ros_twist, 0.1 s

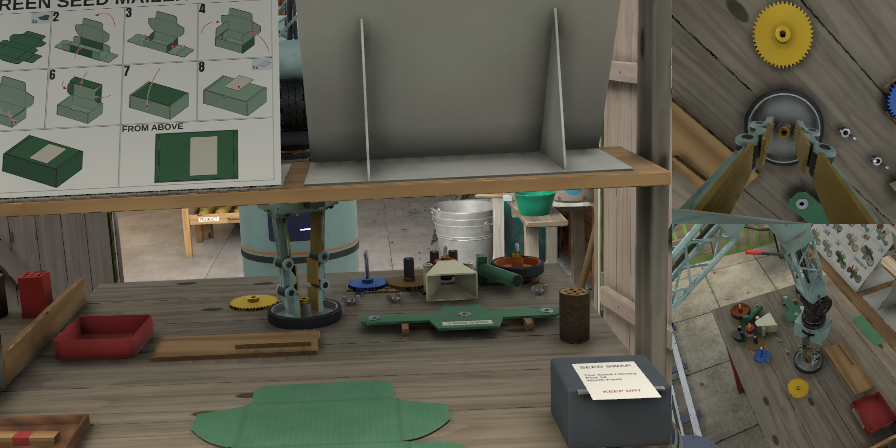R 746 54 885, 0 0 -100, -59 81 0, 34. Camera 2398 171 1363, -98 -3 -21, -2 100 -5

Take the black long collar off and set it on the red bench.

twist: {linear: {x: 0.000, y: 0.000, z: 0.030}, angular: {x: 0.00, y: 0.00, z: 0.00}}
gripper: {position: 0.034}
